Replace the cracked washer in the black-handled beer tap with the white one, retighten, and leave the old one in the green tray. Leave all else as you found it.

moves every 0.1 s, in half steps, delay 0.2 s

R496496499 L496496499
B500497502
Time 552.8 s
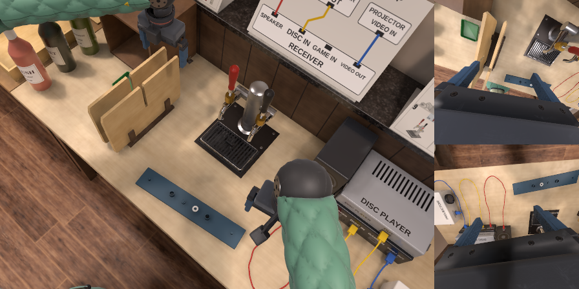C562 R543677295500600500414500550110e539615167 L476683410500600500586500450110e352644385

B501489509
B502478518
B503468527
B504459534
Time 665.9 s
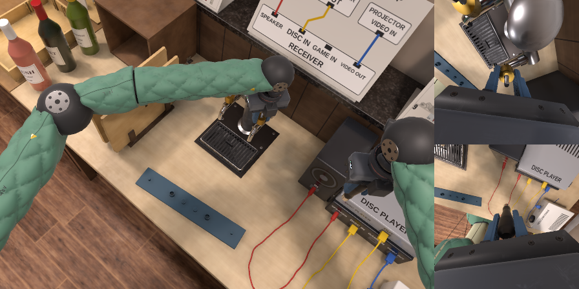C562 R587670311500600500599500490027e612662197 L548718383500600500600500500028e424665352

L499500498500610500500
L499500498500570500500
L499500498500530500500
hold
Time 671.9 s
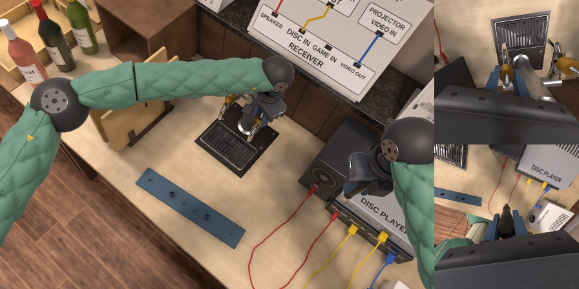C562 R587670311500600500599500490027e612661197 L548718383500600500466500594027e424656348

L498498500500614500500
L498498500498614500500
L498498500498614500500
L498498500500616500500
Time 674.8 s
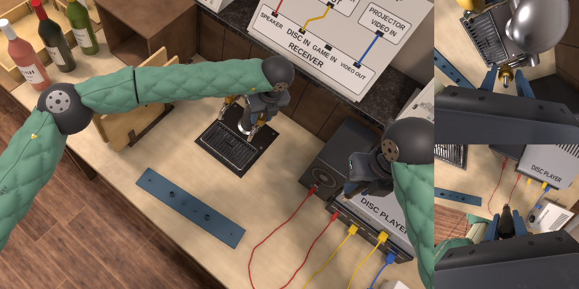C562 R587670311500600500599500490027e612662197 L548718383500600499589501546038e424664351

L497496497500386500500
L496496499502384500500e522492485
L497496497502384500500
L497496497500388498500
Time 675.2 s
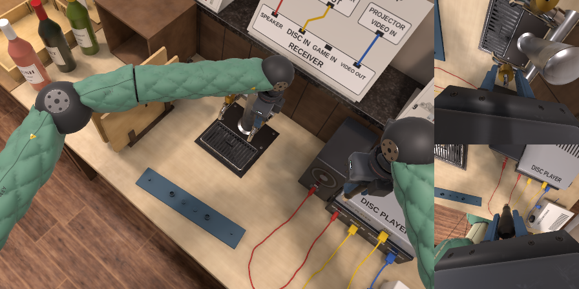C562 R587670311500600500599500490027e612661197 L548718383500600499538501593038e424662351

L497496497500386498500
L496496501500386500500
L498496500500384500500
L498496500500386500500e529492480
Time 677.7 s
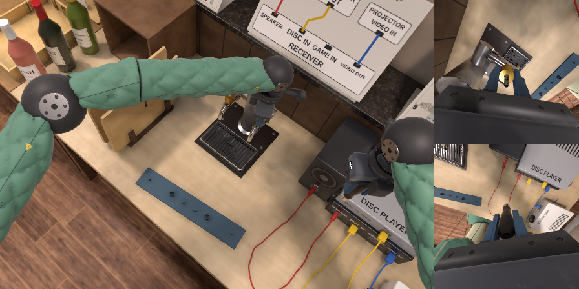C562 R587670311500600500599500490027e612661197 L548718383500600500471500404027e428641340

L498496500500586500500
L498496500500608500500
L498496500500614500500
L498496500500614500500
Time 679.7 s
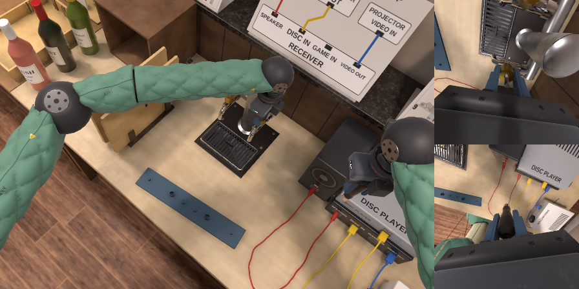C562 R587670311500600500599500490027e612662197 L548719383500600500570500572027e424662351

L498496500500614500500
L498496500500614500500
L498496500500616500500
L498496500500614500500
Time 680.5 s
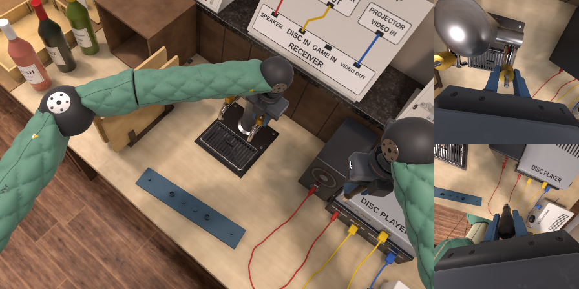C562 R587670311500600500599500490027e612661197 L548719383500600500570500428027e423669353

hold
L498496500500500500511
hold
hold
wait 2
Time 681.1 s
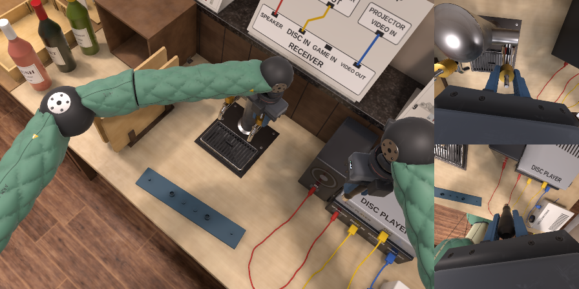C562 R587670311500600500599500490027e612661197 L548719383500600500567500426027e423669353

hold
L497496497500492500500
L497496497500454500500e526498488
L497496497500414500500
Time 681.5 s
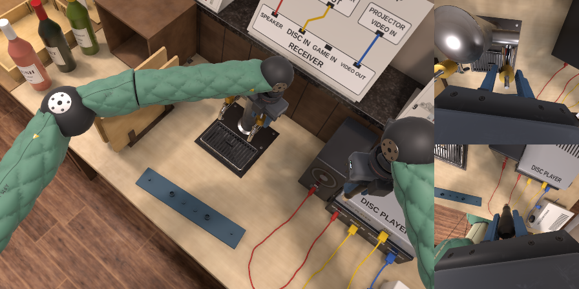C562 R587670312500600500599500490027e612661197 L548719383500600500568500427038e423669353

L497494497500390500500
L497498497500386500500
L496496499500386500500
L496496499500386500500
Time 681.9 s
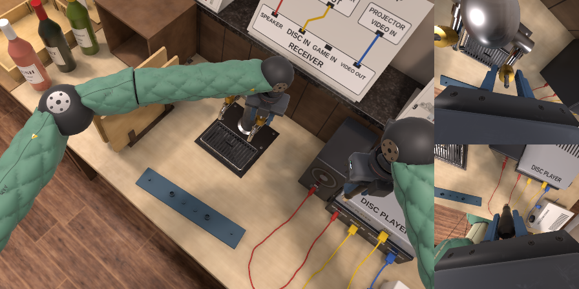C562 R587670311500600500599500490027e612662197 L548719383500600500599500488038e424666352

L496496499500384500500
L497496497500386500500
L497496497500388500500
L497498497502388500500e524494485
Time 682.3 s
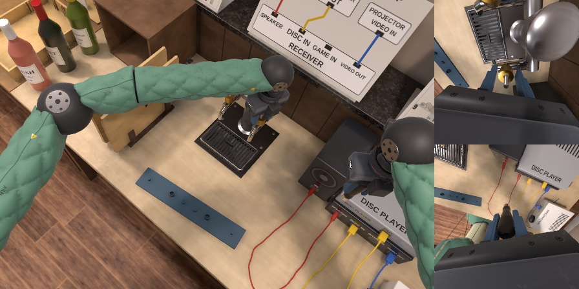C562 R587670311500600500599500490027e612662197 L548719383500600499577501563038e424664351

L499498498502384500500
L499496498500384498500
L496496499500386498500
L494496501500384500500
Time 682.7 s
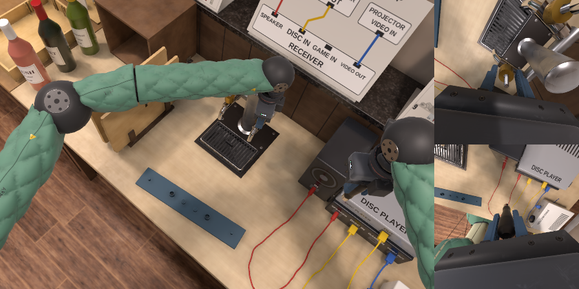C562 R587670311500600500599500490027e612662197 L548719383500600500509500600038e424660350

L496494499500386500500e527494484
L497496497500388500500
L499496498500388500500
L497496497500386500500
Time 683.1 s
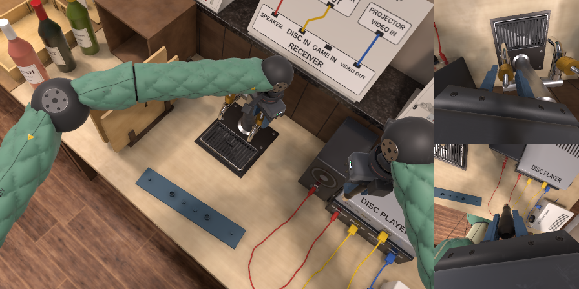C562 R587670311500600500599500490027e612661197 L547719383500600500442500581038e424657349

L496496499502386500500
L497498497502384500500e529492480
L499496498500386500500
L499494498500388500500
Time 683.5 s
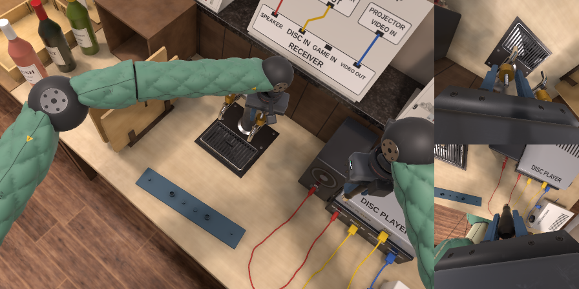C562 R587670311500600500599500490027e612661197 L547719383500600500400500504038e425651346

L496496499500386500500
L496496499500386500500
L496496499500386500500e530492477
L497496497500392500500
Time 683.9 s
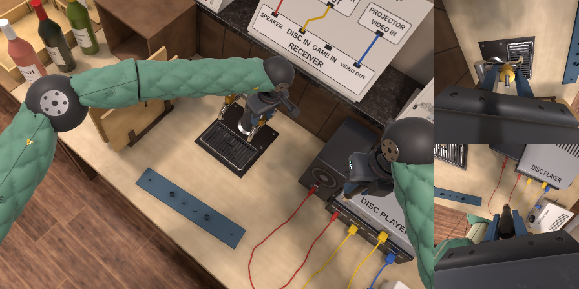C562 R587670311500600500599500490027e612661197 L548719383500600500427500431038e427646343

L497494497502430500500
hold
hold
hold
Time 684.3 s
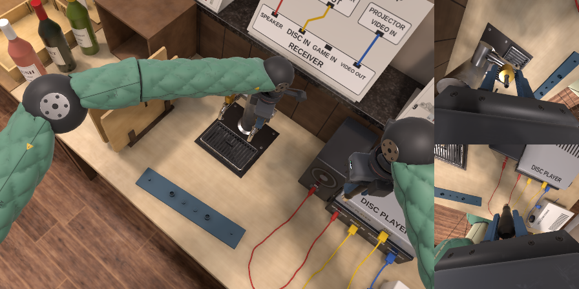C562 R587670311500600500599500490027e612661197 L548719383500600500471500404038e429642340

L496498499500500500462
hold
hold
hold
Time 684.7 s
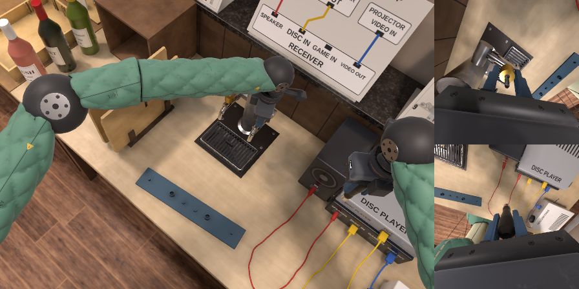C562 R587670311500600500599500490027e612661197 L548719383499600500471500404028e429642340

L498496500500524498500
L498496500500566498500
L498496500500600500500
L498496500500614500500
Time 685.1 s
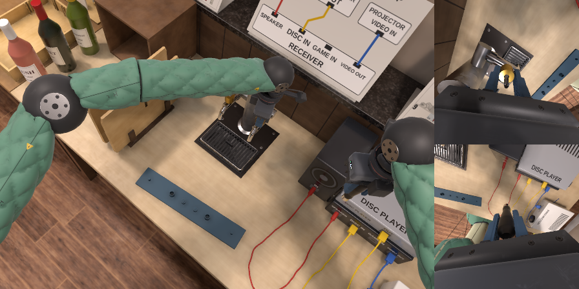C562 R587670311500600500599500490027e612661197 L548719383500600500460500408028e428642340

L498496500500614500500
L498496500498616500500
L498496500498614500500
L498496500500616500500
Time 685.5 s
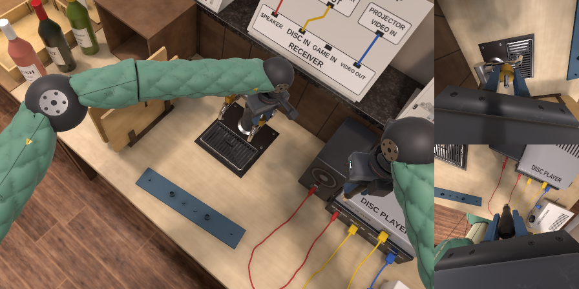C562 R587670311500600500599500490027e612661197 L548719383500600500404500472028e426649345

L498496500500616500500e517540504
L498496500500616500500
L498496500500618500500
L498496500500614500500
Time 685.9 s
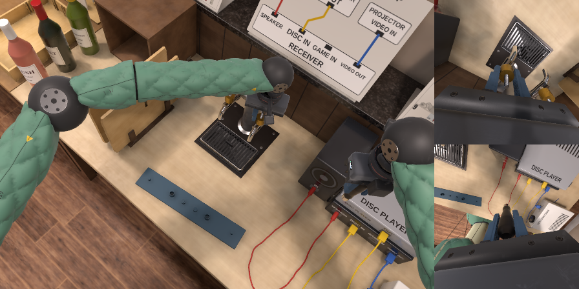C562 R587670311500600500599500490027e612662197 L547719383500600500414500551028e425653347

L498496500500614500500
L498496500500614500500
L498496500500616500500
L498496500500614500500e523532499
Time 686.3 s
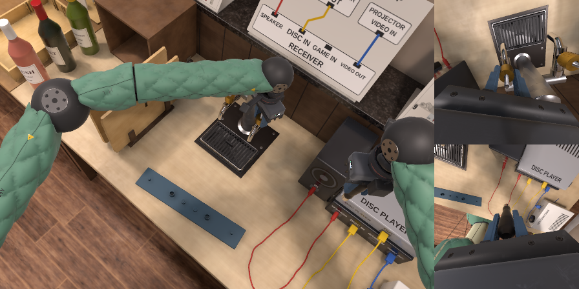C562 R587670311500600500599500490027e612662197 L547719383500600500477500597028e424658349

L498496500500614500500
L498496500498616500500
L498496500498616500500
L498496500500618500500
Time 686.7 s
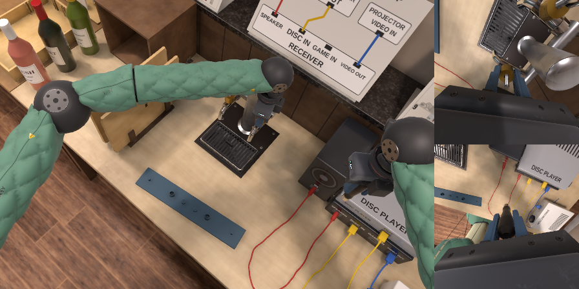C562 R587670311500600500599500490027e612661197 L547719383500600500544500590028e424661351

L498496500500616500500
L498496500500616500500
L498496500500616500500
L498496500500616500500e524524494
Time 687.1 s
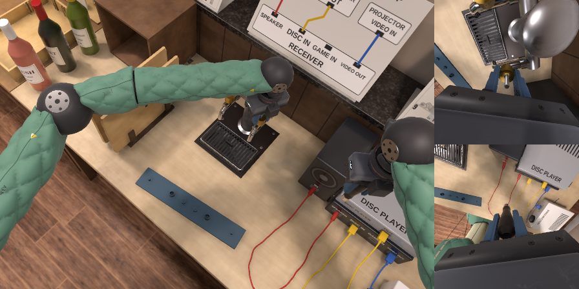C562 R587670311500600500599500490027e612661197 L548719383500600500598500520028e423666352

L498496500500616500500
L498496500500616500500
L496496499500590500500
L496496499500550500500
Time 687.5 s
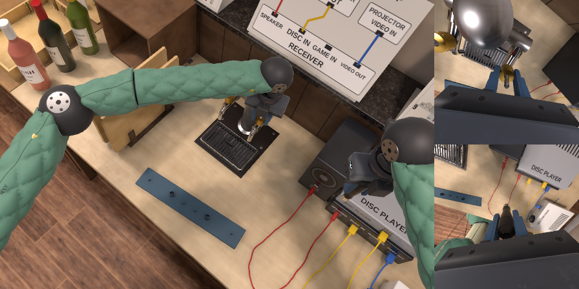C562 R587670311500600500599500490027e612661197 L548719383500600500588500452028e423668353

hold
hold
hold
L498496500500500500510
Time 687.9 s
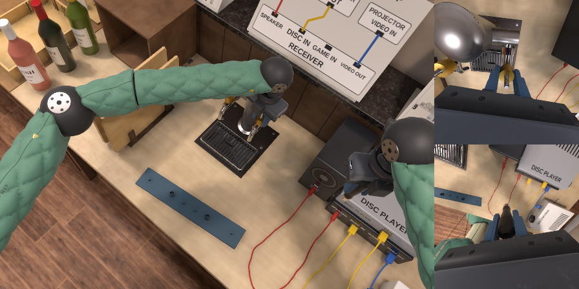C562 R587670311500600500599500490027e612661197 L548719383500600500568500427028e423669353

hold
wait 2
L497496497
hold
L497496497500476500500
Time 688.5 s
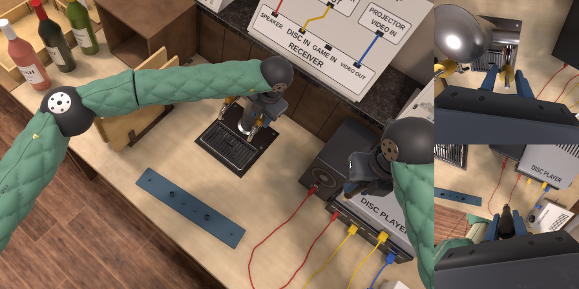C562 R587670312500600500599500490027e612661197 L548719383500600500568500427038e423669353

L497496497500434500500
L497496497500400500500
L497496497500390500500e524496487
L496498499500386500500
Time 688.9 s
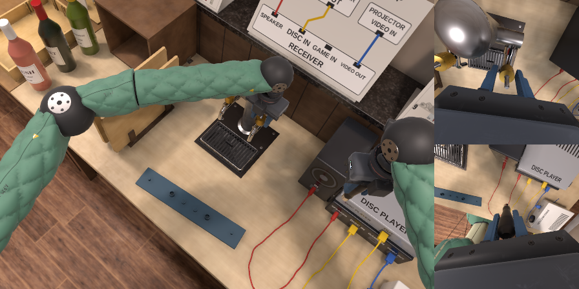C562 R587670311500600500599500490027e612661197 L548719383500600500586500450038e423668353

L498496500500386500500
L499496498500384500500
L497496497500384500500
L497496497500386500500
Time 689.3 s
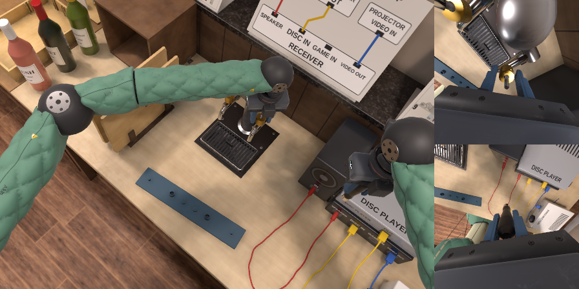C562 R587670311500600500599500490027e612661197 L548719383500600500596500527038e424665352

L496496499500386500500e522492485
L496498499502386500500
L496496499502386499500
L497496497500386498500
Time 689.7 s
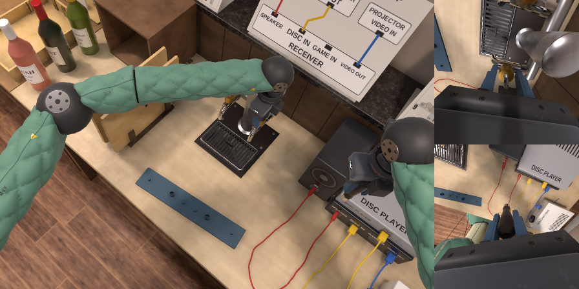C562 R587670311500600500599500490027e612662197 L548719383500600499547501588038e424661350

L496496499500386500500
L498496500500386500500
L499496498500386500500
L497496497500386500500
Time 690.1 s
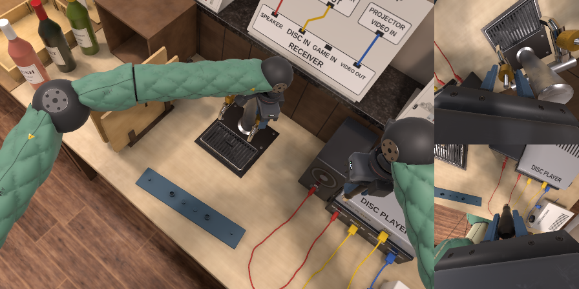C562 R587670311500600500599500490027e612661197 L548719383500600500469500595038e424658349

L497496497500388500500e527492482
L496496499500386500500
L496494499502386500500
L497496497502384500500
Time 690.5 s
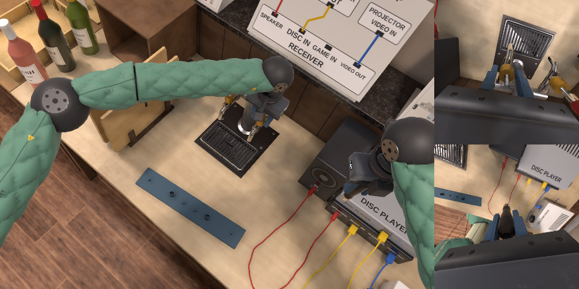C562 R587670311500600500599500490027e612662197 L548719383500600500410500544038e425653347

L497496497500384500500
L497498497500388500500
L498496500500386500500
L496496499500386500500
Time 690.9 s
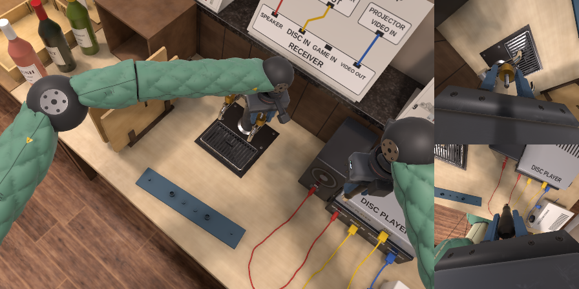C562 R587670311500600500599500490027e612661197 L547719383500600500403500475038e426649345

L496496499500388500500e532492477
L497496497502408500500
L499494498502452500500
L497498497
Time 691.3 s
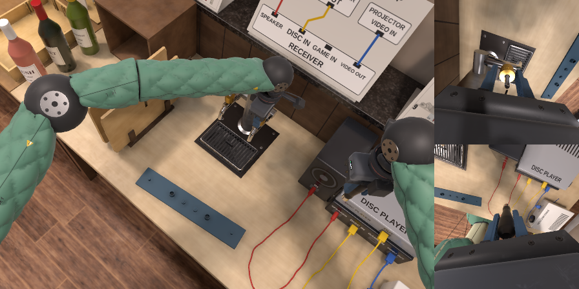C562 R587670311500600500599500490027e612661197 L548719383500600500459500409038e428643340

hold
hold
L496496499500500498462
hold
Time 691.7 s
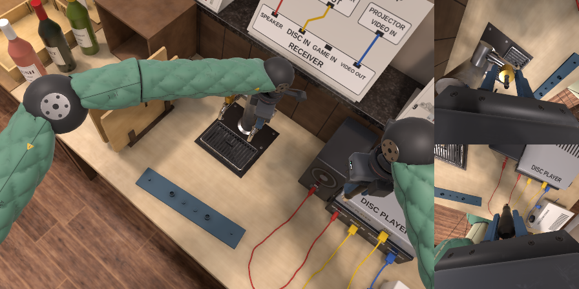C562 R587670311500600500599500490027e612661197 L548719383499600500470500404038e428642340

L497496497500500500500
hold
L498496500
hold
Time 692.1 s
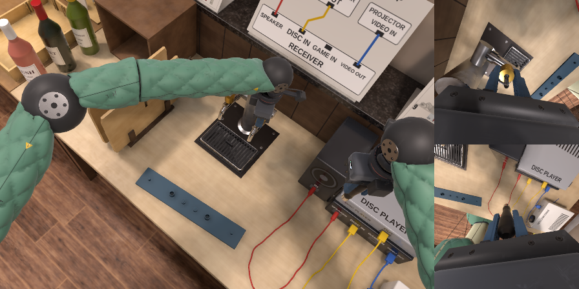C562 R587670311500600500599500490027e612661197 L547719383500600500471500404027e428642340

L498496500500524500500
L498496500500566500500
L498496500500598500500
L498496500500610500500
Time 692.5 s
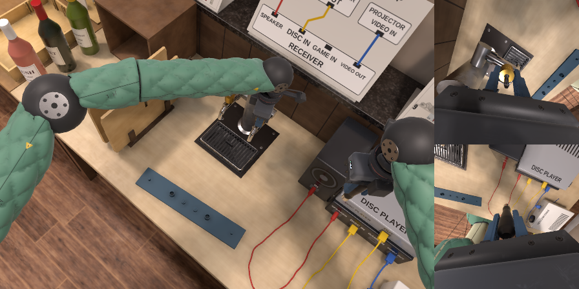C562 R587670311500600500599500490027e612661197 L547719383500600500452500412027e427644341

L498496500500612500500
L498496500500614500500
L498496500500614500500
L498496500500616500500
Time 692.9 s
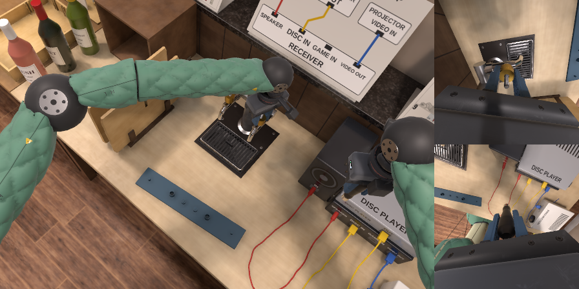C562 R587670311500600500599500490027e612661197 L547719383500600500405500470027e426649345

L498496500500614500500
L496496499500612500500
L496496499500614500500e522538503
L496496499500612500500
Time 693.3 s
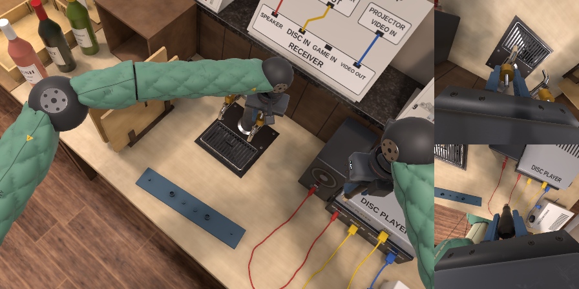C562 R587670311500600500599500490027e612661197 L548719383500600500408500539027e425653347

L496496499500614500500
L496496499500610500500
L496496499500610500500
L496496499500612500500
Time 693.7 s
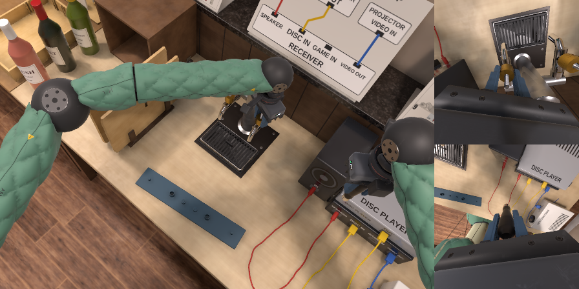C562 R587670311500600500599500490027e612662197 L548719383500600500472500596027e424659350

L496496499500614500500
L496496499500612500500e526528496
L496496499500612500500
L496496501500612500500
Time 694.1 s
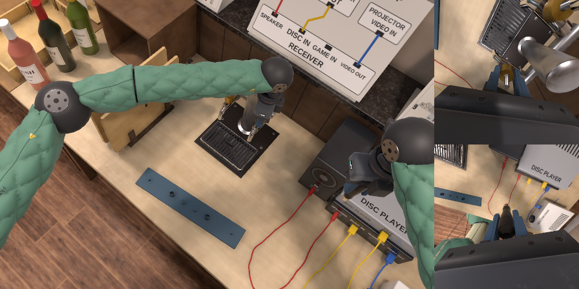C562 R587670311500600500599500490027e612661197 L548719383500600500540500592027e423662351

L496496501500614500500
L496496501500612500500
L496496501500612500500
L498496501500612500500
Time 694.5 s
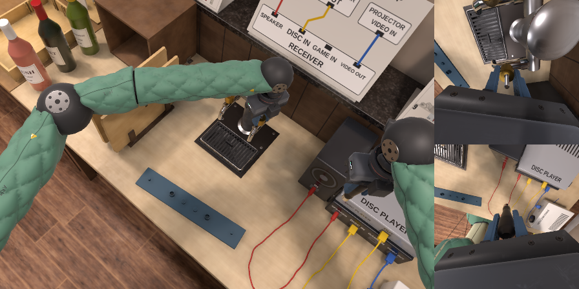C562 R587670311500600500599500490027e612661197 L548719383500600500593500535027e423665352

L498496501500604500500
L498496500500590500500
L497496495500574500500
L495496495500562500500
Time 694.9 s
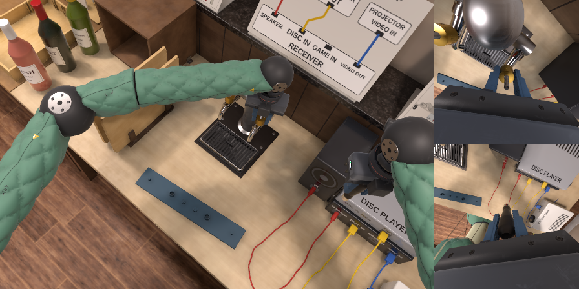C562 R587670312500600500599500490027e612661197 L548719384500600500593500464029e423668353

L495498497500544500500
L496498499500522498500e520510493
hold
hold
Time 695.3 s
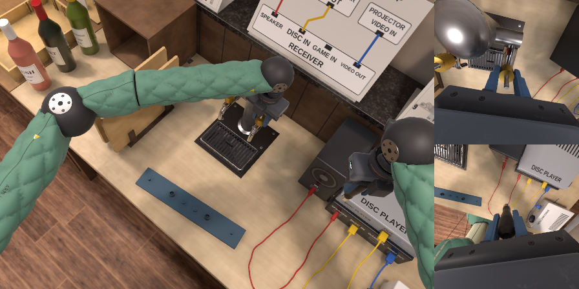C562 R587670311500600500599500490027e612661197 L548719383500600500574500432028e423670353

hold
L496498499500500500516
hold
hold
hold
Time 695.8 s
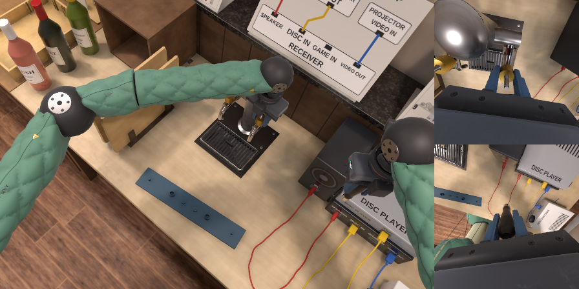C562 R587670311500600500599500490027e612661197 L548719383500600500573500432028e423669353

hold
hold
L497480495
L497456497
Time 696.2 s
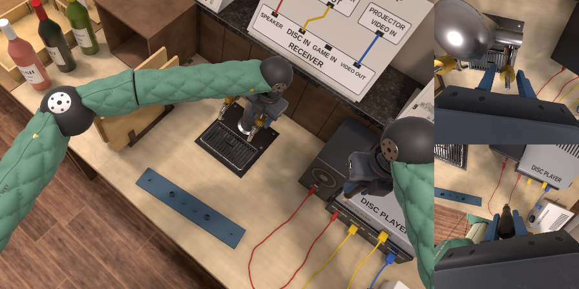C562 R587670311500600500599500490027e612661197 L547720383500600500573500432044e423669353

L497432497
L497420497
L484420498
L462430503
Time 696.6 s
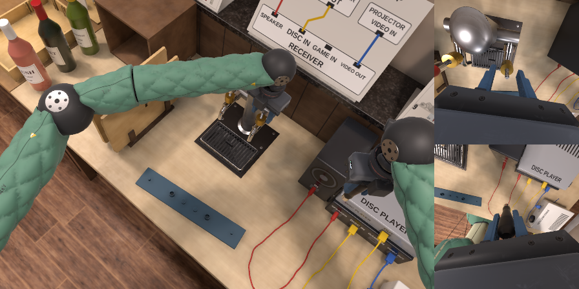C562 R587670311500600500599500490027e612661197 L547708383500600500573500432044e424664351

R485496509 L435448507
R466498529 L407462508
R444500552 L391476508500500500500
R427504571 L384480511e408492529
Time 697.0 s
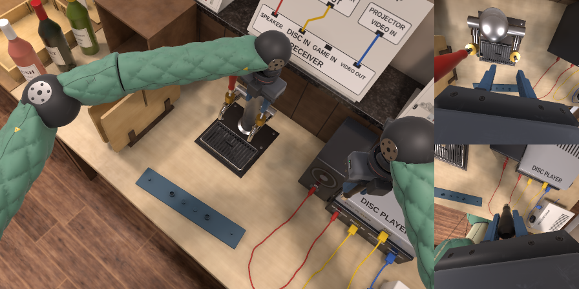C562 R585670314500600500600500490027e611659199 L536697384500600500573500432044e412658355

R421506579 L384480511e410490523
R418506583 L384478513
R418504583 L387476518
R418504583e470460596 L389476524
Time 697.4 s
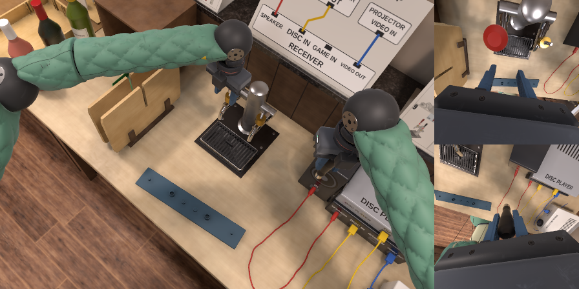C562 R570672330500600499599500490027e607648213 L513694387500600500573500432044e389655360

R417506585502500500500 L389476534
R421508586 L391476543
R431508590 L395476549
R442512595 L399476551e440504502
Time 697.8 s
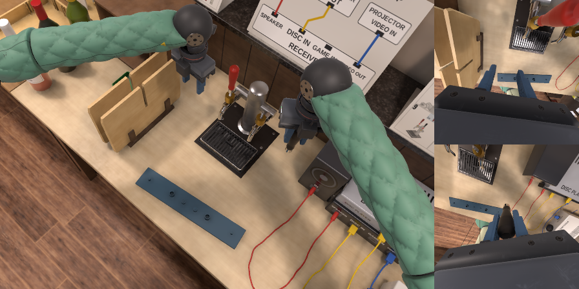C562 R553674347500600499599500490027e600639231 L491689394500600500573500432044e369654363

R463516600 L403476552e445502499
R484522605 L402474554e445504499
R503528604 L415478545
R512538596 L432482535
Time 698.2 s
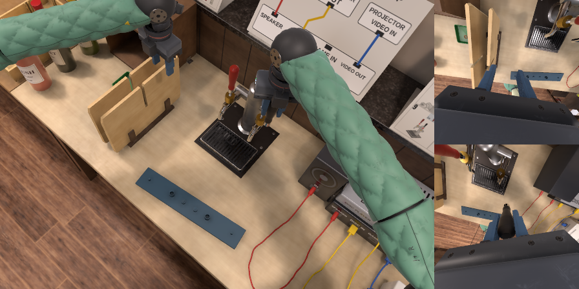C562 R545677368500600499600500490027e591634250 L471685405500600500573500432044e354654362

R511542566 L460490519
R509546531e491530545 L480492507
R503538505e502530525
R501528494 L499494496
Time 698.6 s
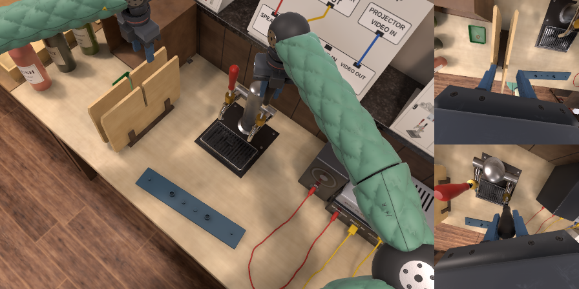C562 R547685383500600499600500490027e587635261 L462683411500600500573500432044e347654362

R497514495
hold
hold
hold
